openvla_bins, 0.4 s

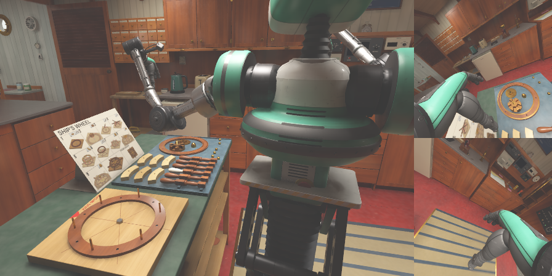R 506 -324 1135, 1 94 34, 43 -31 85, 96, tips 15 -12 123, 21 106 124, 4 106 125, -13 107 122, -28 104 102. L -245 -269 1161, 17 80 58, 1 58 -81, 96, tips 15 12 123, 24 -105 124, 6 -106 125, -10 -40 67, -21 -39 59. Base. Camera 558, -2 -94 -34

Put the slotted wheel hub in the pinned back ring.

128 128 128 128 128 128 255 128 128 128 128 128 128 128 128 128 128 128 128 128 128 128 63 225 137 113 99 127 255 128 128 128 128 128 128 128 128 128 128 128 128 128 128 128 128 128 128
